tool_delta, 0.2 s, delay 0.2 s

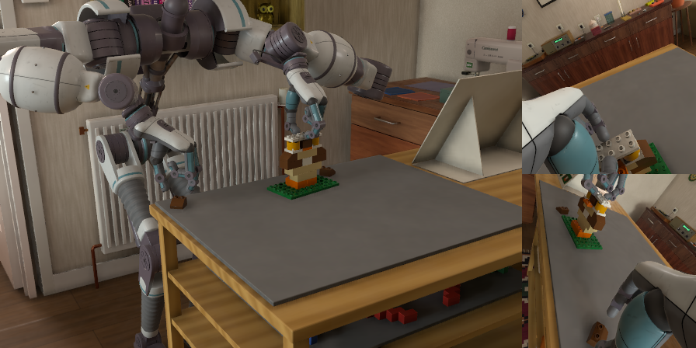R -207 483 1374, 0 100 -1, 98 0 -22, 23, tips 21 28 153, 22 88 155, 9 54 93. L 95 405 1482, -9 99 -9, -63 1 78, 14, tips 25 -34 133, 27 -80 136, 9 -56 79. Base. Camera 546, -1 32 95, 100 2 0

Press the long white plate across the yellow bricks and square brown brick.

R499501501500500500499t500500500i500500500m500500500 L500500500499500500498t500501500i500499500m500500500
